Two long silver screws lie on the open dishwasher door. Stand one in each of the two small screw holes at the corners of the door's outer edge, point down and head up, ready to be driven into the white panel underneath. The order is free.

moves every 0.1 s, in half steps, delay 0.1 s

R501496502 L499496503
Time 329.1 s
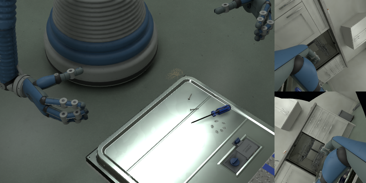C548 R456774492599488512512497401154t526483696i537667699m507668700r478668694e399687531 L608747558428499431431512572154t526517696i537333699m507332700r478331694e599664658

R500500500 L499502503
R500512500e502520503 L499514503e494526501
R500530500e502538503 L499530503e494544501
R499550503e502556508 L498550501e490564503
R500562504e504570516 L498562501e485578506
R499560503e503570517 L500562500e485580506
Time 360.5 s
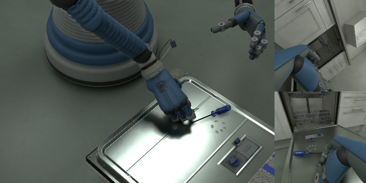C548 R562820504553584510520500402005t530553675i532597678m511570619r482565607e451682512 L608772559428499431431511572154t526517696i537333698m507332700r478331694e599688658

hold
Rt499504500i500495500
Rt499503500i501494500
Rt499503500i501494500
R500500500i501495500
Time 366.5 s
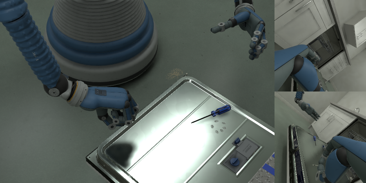C548 R496802472535592480593468518000t530560676i533585679m511572602r482569591e410650495 L608772559428499431431511572154t526517696i537333698m507332700r478331694e599688658

R428508470471460510500
R427508468471458510500
R427508468471460510500
R427508468471458510500
R427508468471460510500
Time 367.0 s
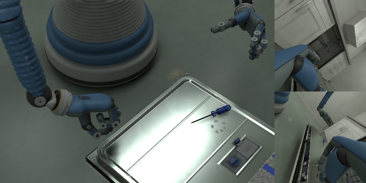C548 R481805465538588472584480550000t530560676i533585679m511572602r482569591e410650495 L608772559428499431431511572154t526517696i537333698m507332700r478331694e599688658

R427508468471460510500e508512502
R427508468472460511500e505514502
R428508470472460511500
R432510470474462510500
R447512475476466507500
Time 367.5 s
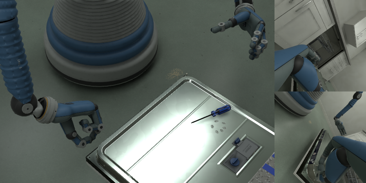C548 R466807458542585466566497575000t530560676i533585679m511572602r482569591e410650495 L608772559428499431431511572154t526517696i537333698m507332700r478331694e599688658

R462516478481472506500
R485520486487482505500
R502520492491490505500
R512518498495496503500
R512512500t501504498m500500499r500500499
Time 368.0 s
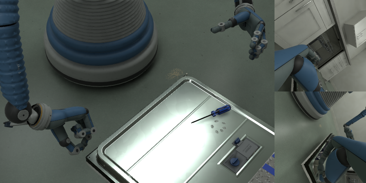C548 R461811454545582465553507584000t530560676i533585679m511572602r482569591e412655496 L608772559428499431431511572154t526517696i537333698m507332700r478331694e599688658

R509504500t501503499i501498499m500500501r500500501
Ri500498499m500499504r500499503
Rm500499506r500498505
hold
Rm500500503r500499503
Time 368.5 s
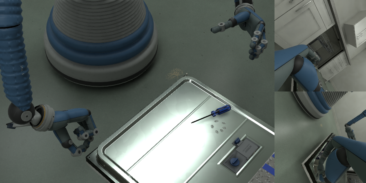C548 R462813454545582464553508584000t530560676i533585679m511571607r482567595e414656496 L608772559428499431431511572154t526517696i537333698m507332700r478331694e599688658

hold
R501500502
R504506502498500501500
R505512502
R508518502497498499500
R508516502497498499500
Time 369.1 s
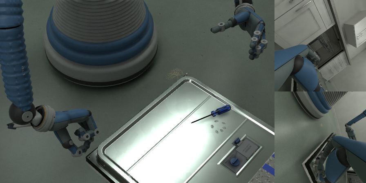C548 R463814454544582464553509584000t530560676i533585679m511571608r482566597e415658497 L608772559428499431431511572154t526517696i537333698m507332700r478331694e599688658

R510514501
R510508501
R510504501
R508502502
hold
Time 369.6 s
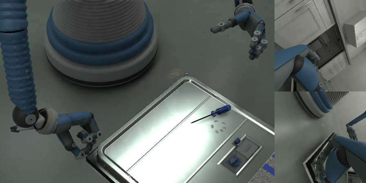C548 R465817454545581464552509585000t530560676i533585679m511571609r482566597e417662498 L608772559428499431431511572154t526517696i537333698m507332700r478331694e599688658

hold
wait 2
R501496502
R503498501
R505500502
R505500502
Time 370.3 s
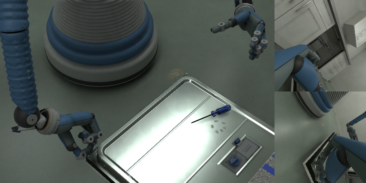C548 R465818454545581463552509585000t530560676i533585679m511571609r482566597e417662498 L608772559428499431431511572154t526517696i537333698m507332700r478331694e599688658

R505500502
R505500502
R505500502
R504500502498500497500
R499498503499500489500
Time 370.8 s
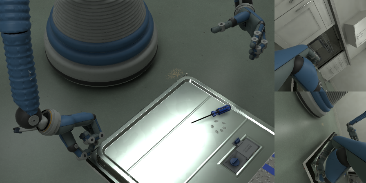C548 R466819454545581463552509585000t530560676i533585679m511571609r482566597e418664498 L608772559428499431431511572154t526517696i537333698m507332700r478331694e599688658

R492498502498500480500
R488500502498500476500
R485500502497500474500
R488500502495500475500
R488498502496500477500i501497498m500500499r500500499
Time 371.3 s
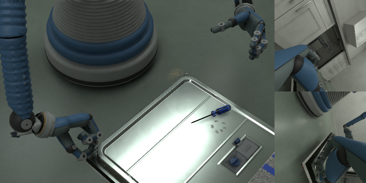C548 R466819454554576463553503585000t530560676i533585679m511571609r482566597e414671501 L608772559428499431431511572154t526517696i537333698m507332700r478331694e599688658

R492498502t501504498m500500498r500501497
Ri501496498m500501496r500501496
Rt501505498m500501496r500501496
Rm500501496r500501497
R499496503498502501500t500503499i500497499m500500499r500501499
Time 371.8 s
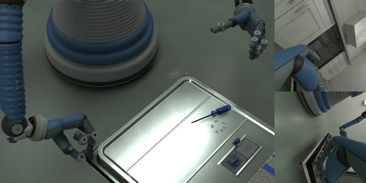C548 R465820454562569463553499585000t530560676i534585679m512572605r482567593e411679505 L608772559428499431431511572154t526517696i537333698m507332700r478331694e599688658

Ri500498499m499499502r500500502
Rm499499504r500499504
Rm500499504r500498504
Rm500500504r500499503
hold
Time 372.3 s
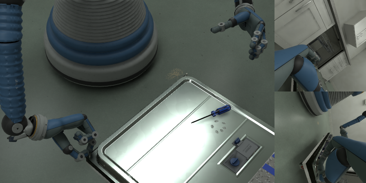C548 R465820454561569462553500584000t530561676i533585679m511571607r482567595e410678504 L608772559428499431431511572154t526517696i537333698m507332700r478331694e599688658

hold
R501494502
hold
R501492502
hold
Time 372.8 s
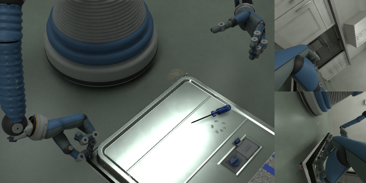C548 R465820454561569462553500585000t530561676i533585679m511571609r482567597e410678504 L608772559428499431431511572154t526517696i537333698m507332700r478331694e599688658

hold
hold
hold
R498498504500500496500
R496500505499500489500
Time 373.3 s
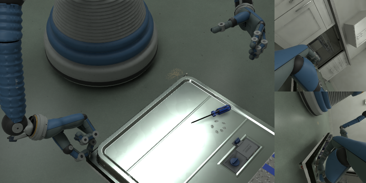C548 R465819454561569462553500585000t530561676i533585679m511571609r482567597e410677504 L608772559428499431431511572154t526517696i537333698m507332700r478331694e599688658

R493502504498500485500
R492502502497500483500
R495502503498500488500i501497499
R497502502498500492500t501503498m500500499r500500499
Rt501504498i500496498m500500497r500501498
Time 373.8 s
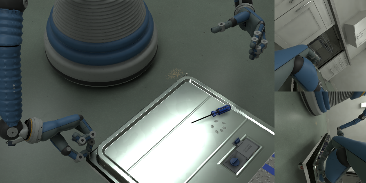C548 R464820455567564462552495585000t530561676i534585679m511571609r482567597e409687509 L608772559428499431431511572154t526517696i537333698m507332700r478331694e599688658

Ri500496498m500500496r500501497
Rt501503499i500497499
Rt500502499i500498499m500500501r500499500
R499494503m500500503r500499502
Rr500499503
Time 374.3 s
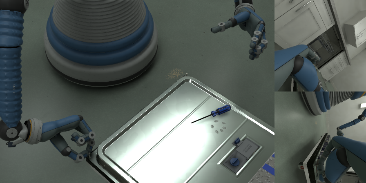C548 R464821455568563462553495585000t530560676i533585679m511571606r482567594e409690511 L608772559428499431431511572154t526517696i537333698m507332700r478331694e599688658

Rt500501499i500499499m500500501r500500501
Rt501500500i500500501m500500498r500501498
Rt500498500i500502500
Rt500497500i500503500
Rt500494500i499509499m500500502r500499502
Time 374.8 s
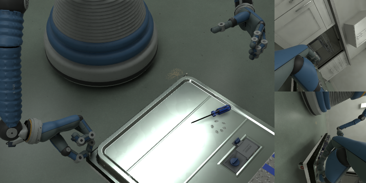C548 R464821455568563462553495585000t530559676i533586679m511571606r482567594e408690511 L608772559428499431431511572154t526517696i537333698m507332700r478331694e599688658

Rt500495500i499509500m500498506r500498507
Rt500498500m500497507r500499508
Rm500498506r500499508
Rm500500504r500499505
Rm500500504r500499503
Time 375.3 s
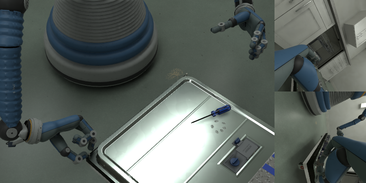C548 R464821455568563462553495585001t530555676i532596679m511568614r482565604e408690511 L608772559428499431431511572154t526517696i537333698m507332700r478331694e599688658

Rm500501503r500500502
Ri500500499m500501503r500500501
Rm500502502
Rm500501502
hold
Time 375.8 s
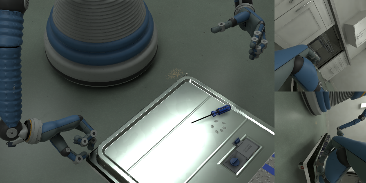C548 R464821455568563462553495585002t530555676i533596678m511570619r482565606e408690511 L608772559428499431431511572154t526517696i537333698m507332700r478331694e599688658

hold
R498490504t499491500i498508500
R496486505
R491476508i499506500
R484466512t500498500
R475450517e470430467
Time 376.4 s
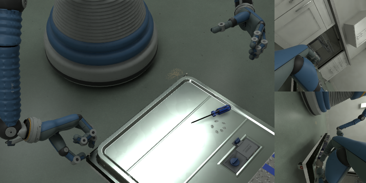C548 R463819455568563461553495585015t529546676i531604678m511570620r482565606e408687510 L608772559428499431431511572154t526517696i537333698m507332700r478331694e599688658

R468434520
R459416525
R451404530
R442400535
R438404537e429402488
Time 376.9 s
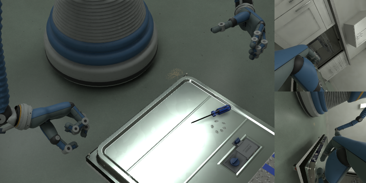C548 R456806459567563460554496584015t529546676i531604678m511570620r482565606e398667501 L608772559428499431431512572154t526517696i537333698m507332700r478331694e598689658

R447422532
R459442525
R477466516
hold
hold
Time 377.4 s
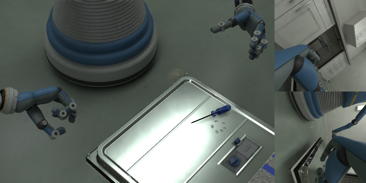C548 R447793465567563461553496584015t529546676i531604678m511570620r482565606e385649499 L608772559428499431431512572154t526517696i537333698m507332700r478331694e598689658

hold
hold
hold
hold
hold
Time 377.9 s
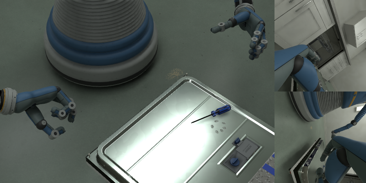C548 R447793465568563462553495585015t529546676i531604678m511570620r482565606e385650499 L608772559428499431431511572154t526517696i537333698m507332700r478331694e599688658

hold
hold
hold
hold
hold
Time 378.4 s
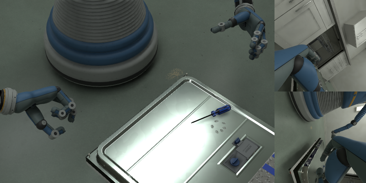C548 R447793465568563462553495585015t529546676i531604678m511570620r482565606e385650499 L608772559428499431431511572154t526517696i537333698m507332700r478331694e599688658

done
